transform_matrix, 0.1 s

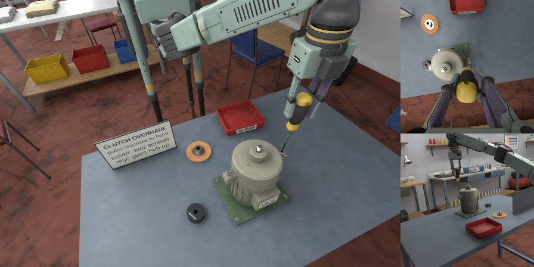R 819 167 329, 0 -1 -100, 13 99 -1, 31. Base. Camera 1074 -124 628, -66 16 -74, 32 95 -8
matrix: -0.992 0.129 0.002 0.819 0.129 0.992 -0.006 0.167 -0.003 -0.006 -1.000 0.329; gripper: 0.031
base: 0.000 0.000 0.000

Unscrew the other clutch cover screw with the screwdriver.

matrix: -0.992 0.126 0.001 0.820 0.126 0.992 -0.007 0.167 -0.002 -0.007 -1.000 0.336; gripper: 0.022
